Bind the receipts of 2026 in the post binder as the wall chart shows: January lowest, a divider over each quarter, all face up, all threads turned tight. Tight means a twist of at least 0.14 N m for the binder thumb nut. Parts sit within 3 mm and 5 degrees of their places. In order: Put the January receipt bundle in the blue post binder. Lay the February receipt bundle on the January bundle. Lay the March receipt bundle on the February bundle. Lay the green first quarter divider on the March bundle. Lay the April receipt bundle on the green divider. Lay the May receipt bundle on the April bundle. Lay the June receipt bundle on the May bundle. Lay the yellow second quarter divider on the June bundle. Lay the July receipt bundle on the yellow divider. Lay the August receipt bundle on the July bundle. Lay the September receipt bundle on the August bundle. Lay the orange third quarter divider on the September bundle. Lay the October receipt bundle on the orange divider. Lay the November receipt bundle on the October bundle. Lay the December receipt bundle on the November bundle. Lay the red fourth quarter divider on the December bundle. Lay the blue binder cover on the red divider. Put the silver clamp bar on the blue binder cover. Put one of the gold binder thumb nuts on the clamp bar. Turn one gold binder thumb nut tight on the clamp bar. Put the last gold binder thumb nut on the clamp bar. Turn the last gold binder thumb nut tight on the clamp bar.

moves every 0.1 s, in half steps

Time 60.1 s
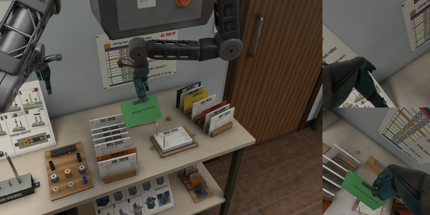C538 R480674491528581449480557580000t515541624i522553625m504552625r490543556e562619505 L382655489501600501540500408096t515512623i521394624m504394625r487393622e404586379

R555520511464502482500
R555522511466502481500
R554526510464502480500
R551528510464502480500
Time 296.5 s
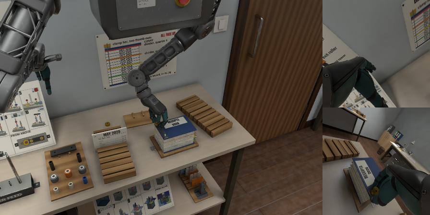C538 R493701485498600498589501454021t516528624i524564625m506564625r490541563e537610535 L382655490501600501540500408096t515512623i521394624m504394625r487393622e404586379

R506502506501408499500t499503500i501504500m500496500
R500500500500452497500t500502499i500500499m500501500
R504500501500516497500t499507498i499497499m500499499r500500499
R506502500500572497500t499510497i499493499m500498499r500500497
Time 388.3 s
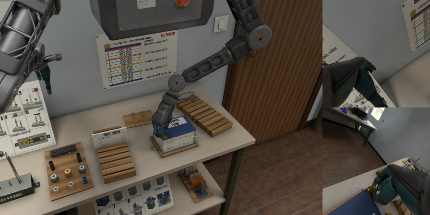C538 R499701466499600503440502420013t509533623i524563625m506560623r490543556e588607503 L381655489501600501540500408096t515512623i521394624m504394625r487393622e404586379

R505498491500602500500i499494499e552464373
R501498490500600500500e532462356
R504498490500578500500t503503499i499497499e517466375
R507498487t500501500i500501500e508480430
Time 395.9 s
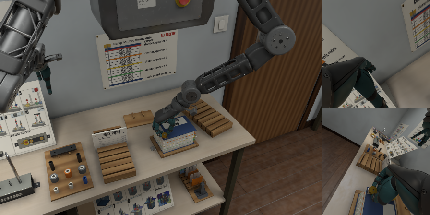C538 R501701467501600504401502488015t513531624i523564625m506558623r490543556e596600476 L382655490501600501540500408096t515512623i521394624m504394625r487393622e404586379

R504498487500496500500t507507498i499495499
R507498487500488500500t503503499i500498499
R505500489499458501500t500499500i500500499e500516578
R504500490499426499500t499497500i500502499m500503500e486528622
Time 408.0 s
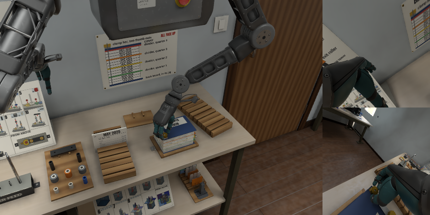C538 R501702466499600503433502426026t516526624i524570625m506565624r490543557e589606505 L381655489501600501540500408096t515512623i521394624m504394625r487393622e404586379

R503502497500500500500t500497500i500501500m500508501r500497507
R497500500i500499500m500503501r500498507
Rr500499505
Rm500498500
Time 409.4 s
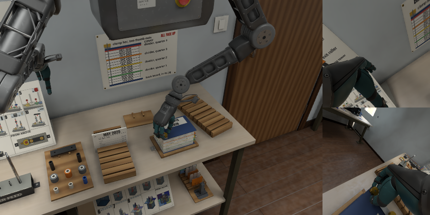C538 R501702466499600503433502426023t515526624i524563625m506563626r490540566e589606505 L381655489501600500540500408096t515512623i521394624m504394625r487393622e404586379

Rt503534487i497483494m499486492
Rt504533486i497482493m499484492r500500497
Rt504533486i497481492m499483492r500500497
hold
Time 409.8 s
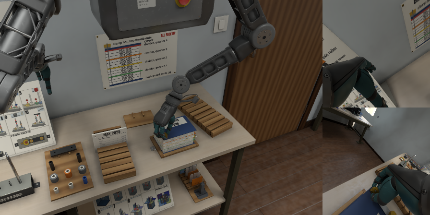C538 R501702466499600503433502426016t515531624i524561625m505563625r490540562e589606505 L382655489501600501540500408096t515512623i521394624m504394625r487393622e404586379

Rr500500497
Rr500500497
Rt502526489i498485494m501486494
Rt501522491i498487495m501488495r500501497
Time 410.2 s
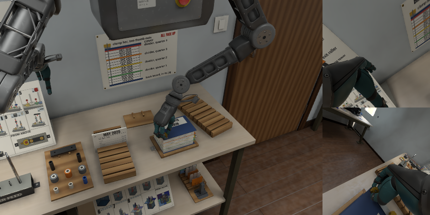C538 R501702466499600503433502426016t516531624i524561625m505563625r490540559e589606505 L382655489501600500540500408096t515512623i521394624m504394625r487393622e404586379

R499500501500502500500
R501500501500512500500
R501500501500524500500t502523492r500501499
R501500501500532500500t503524491
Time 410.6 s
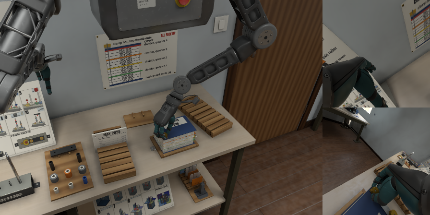C538 R501702466499600503427502431016t514531624i524561625m506563625r490541557e590606502 L381655489501600500540500408096t515512623i521394624m504394625r487393622e404586379

R501500501500532500500t504526490i497486495m499486494r500502499
R501500501500528500500t503524491i497487495m499487494
R500500503501526501500t503524491m499486494
R500498503501524501500t504528489i497485495m499485493
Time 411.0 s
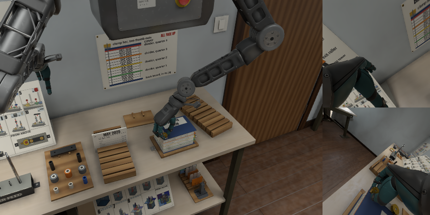C538 R501702465500600503415501448016t515531623i524560625m506563625r490543556e594604494 L381655489501600501540500408096t515512623i521394624m504394625r487393622e404586379

R500498503500522500500t504531487i497483494m499483492
R500500503501520499500t504532486i497482493m500482492
R500500503501520499500
R500498503500520500500t503529487i495483493m500483492
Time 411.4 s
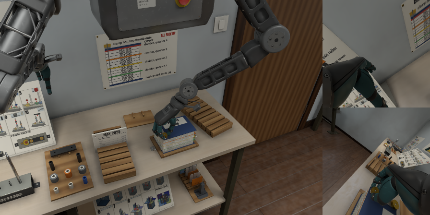C538 R501702466500600503408502461015t515532623i526560625m506564625r490543556e596602486 L381655489501600500540500408096t515512623i521394624m504394625r487393622e404586379

R501498501500520500500t503524491i495487495m499486494
R501500501501520501500t504527489i495486494m499484493
R502500504501520499500t504530487i497483493m500483492
R502498504501520499500t504532485i497482492m500482491
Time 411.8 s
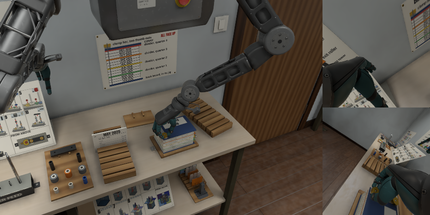C538 R501702465501600503403501474015t515532624i524561625m506564625r490543556e596600477 L381655489501600500540500408096t515512623i521394624m504394625r487393622e404586379

R502498504500520500500t504532486
R502500504501518501500
R502500504500520500500
R502498504501520499500
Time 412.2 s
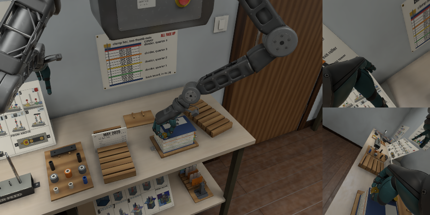C538 R501702465501600503401501488015t515532624i525560625m507564625r490543556e596598468 L381655489501600500540500408096t515512623i521394624m504394625r487393622e404586379

R502498504501520499500
R502498504501520499500
R503498503500520500500
hold
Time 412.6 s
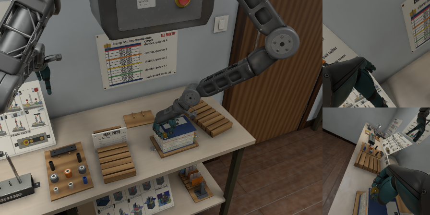C538 R502702465502600502400502502015t515532624i525560625m507564625r490543556e593595458 L381655489501600500540500408096t515512623i521394624m504394625r487393622e404586379

hold
hold
R501500501
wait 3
R503498503t503521492i497488496m498487495
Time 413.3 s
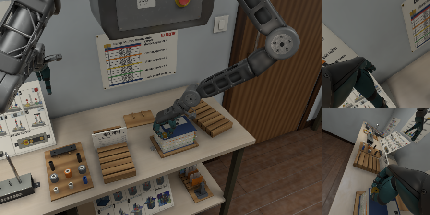C538 R502702465501600503400501503015t515532624i525560625m507564625r490543556e593594457 L381655489501600500540500408096t515512623i521394624m504394625r487393622e404586379

R502498504501498499500t501505499i499497499m500497499
Rt500498500i500501500m500501500
R502500504500498500500t500496500i500503500m501503500
Rt500494500i500506500m500505500r500499501
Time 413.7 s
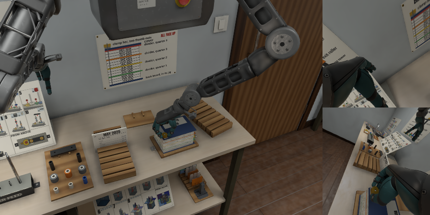C538 R502702465502600503400501502022t515529624i525564626m507567626r490543556e593594458 L381655489501600500540500408096t515512623i521394624m504394625r487393622e404586379

Rt500494500i499506499m500505499r500498505
Rt500496500i499505499m499503499r500497506
R500498500500496500500i499502500m499500500r500498507
R499498499500492500500m499498500r500499505
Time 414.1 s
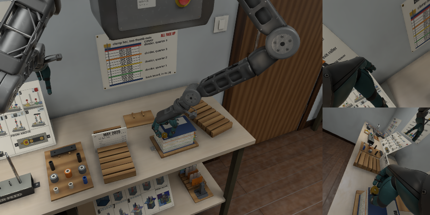C538 R502702466502600503400502500031t515524624i524570625m507570625r490540563e593594459 L381655489501600501540500408096t515512623i521394624m504394625r487393622e404586379

R499498499500470500500i499499500r500500504e516518559
R499500499500434500500t500500501e517536616
R502502504501406499500i500499500e506544644
R503502503500396500500r500500501e485546649
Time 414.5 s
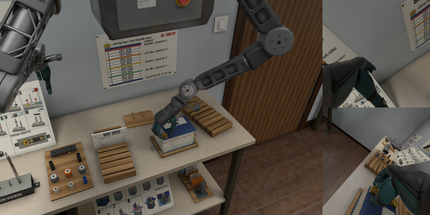C538 R502702466501600505411503455030t515524624i524569625m506569625r490540566e595600477 L382655489501600501540500408096t515512623i521394624m504394625r487393622e404586379

R500500497499394501500
R501500499497394500500e448542621
R501500501499394499500
R499500499499392499500
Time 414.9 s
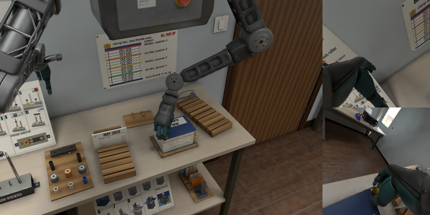C538 R501702466498600504464502407030t515524625i524569625m506569625r490540566e586609501 L382655489501600500540500408096t515512623i521394624m504394625r487393622e404586379

R499500501500392500500
R497500500497394500500
R499500499499394499500
R494500500499394499500
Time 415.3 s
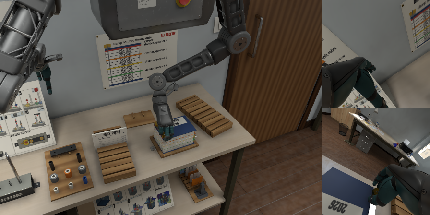C538 R502702466497600501527502404031t519523625i524569625m506569625r490540566e569615512 L382655489501600501540500408096t515512623i521394624m504394625r487393622e404586379

R490500499500392500500t495502499
R490500496499392501500t492501499
R489500495499392501500t491504500i500495500m500495500
R487500490497392500500t490502501
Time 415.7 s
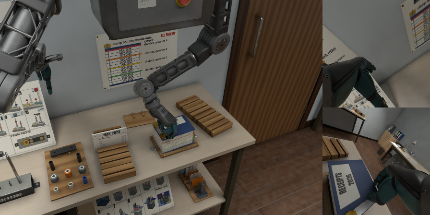C538 R502701467497600499589502455019t526532623i524566625m506567625r490540566e550618516 L382655490501600501540500408096t515512623i521394624m504394625r487393622e404586379

R487500488499412501500i500495500m500495500e428506492
R488500486499450501500t489497502i500496500m500496500
R497502489499502499500t492498500i500499499m500499499r500500499
R500502492499554499500t494505498i499498499m500498499r500500497
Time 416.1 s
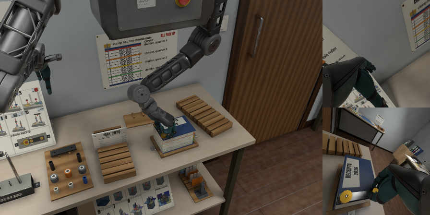C538 R500701466498600498597502476017t521531624i524562625m506564625r490540566e541619515 L381655489501600501540500408096t515512623i521394624m504394625r487393622e404586379

R498502493497588500500t494507497i499498499m500497498
R500502494497602500500t496508498r500500497
R501502496499604499500t498509498i500497500m500496499r500500497
R498500496499604499500t501508498
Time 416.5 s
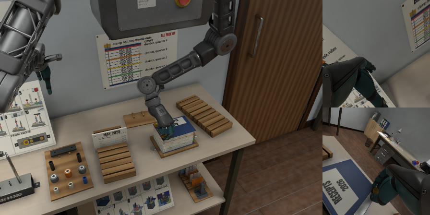C538 R500701466497600500559502420017t517531624i523561625m507564625r490540562e557618514 L382655489501600501540500408096t515512623i521394624m504394625r487393622e404586379

R498500496499604501500t503509498m499494498r500500497
R497500497499606501500r500500497
R499500499500606500500t502507498
R499500501500604500500t500506498m500494498r500501498
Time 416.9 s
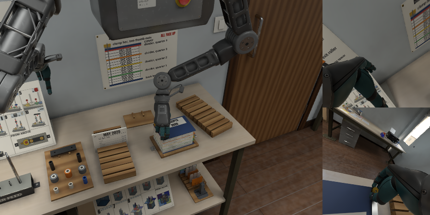C538 R500701465498600502490502401016t520531624i524561625m506564625r490540558e575613508 L382655489501600501540500408096t515512623i521394624m504394625r487393622e404586379

R499500501501602501500t499505499m500495499
R500500503501602501500t500506499i499497499r500501499e578464427
R499498504500580503500t501508498m500494498r500501499
R499498504500542503500t502509498i499497499m500492497
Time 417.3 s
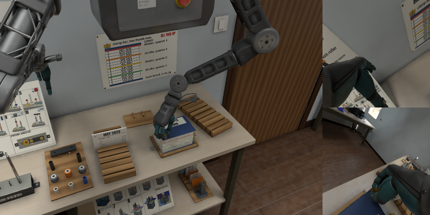C538 R501701465499600502434501425016t519532624i523560625m506565626r490542557e590607496 L382655489501600500540500408096t515512623i521394624m504394625r487393622e404586379

R497500509501512501500t502507498m499491497r500501499
hold
Ri499496498
R500500503500500500500r500501499
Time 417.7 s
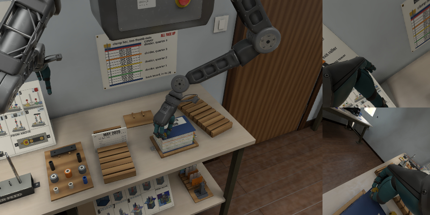C538 R501701465499600503433501426015t520533624i523561625m505565626r490543556e591606495 L382655489501600500540500408096t515512623i521394624m504394625r487393622e404586379

Ri499496499
hold
hold
R500500503500496500500t500505499i499497499m500493497
R499500504503494500500t500502500i500499500m500497499
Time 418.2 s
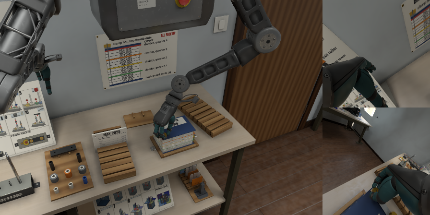C538 R501701465499600502433501426015t520533624i523560625m505565626r490543556e591606495 L382655489501600500540500408096t515512623i521394624m504394625r487393622e404586379

R499502504503496500500t500499500i500501500m500501500
R499502504500500500500t500497500i500503500m500503500
R499504504500502500500t500495500i500505500m500505500
hold
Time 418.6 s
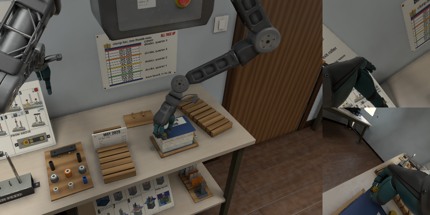C538 R501702466499600503433501426021t520530624i524565625m505568626r490543556e591606495 L382655489501600501540500408096t515512623i521394624m504394625r487393622e404586379

Rm500502500
R501500499
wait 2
Rt500501500i500499500m500498500r500500501
Rt498500500i500500499r500498505
R499500501t495504500i500496500m501493499r500497510
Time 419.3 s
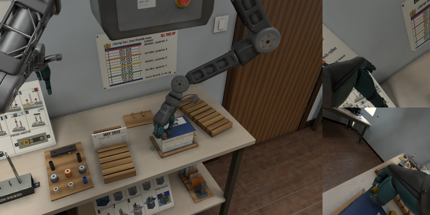C538 R501702466499600503433502426025t520528624i524566625m505569626r490543556e591606495 L382655489501600501540500408096t515512623i521394624m504394625r487393622e404586379

Rm501493499r500497509
Rm501493499
Rt499499500i499500500m500498499
R501500501t501512496i499494498m499493497r500500499
Rt502526490i498488496m499487494r500500497
